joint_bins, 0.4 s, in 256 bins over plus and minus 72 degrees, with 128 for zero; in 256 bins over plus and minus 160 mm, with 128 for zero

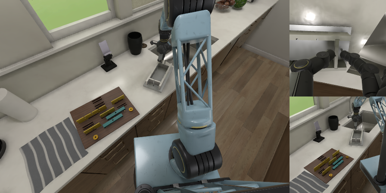R joints -9 37 -15 94 8 46 24, 795 -33 1023, 9 -6 -99, 85 -52 11, 11, tips 0 -18 175, 30 123 159, 0 16 177, -30 123 158. Torso joints 537. Camera 11 196 1676, 55 -6 -83, -11 -99 0

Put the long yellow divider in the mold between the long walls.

122 121 130 139 125 125 127 26 128 128 128 128 128 128 128 128 128 128 128 128 128
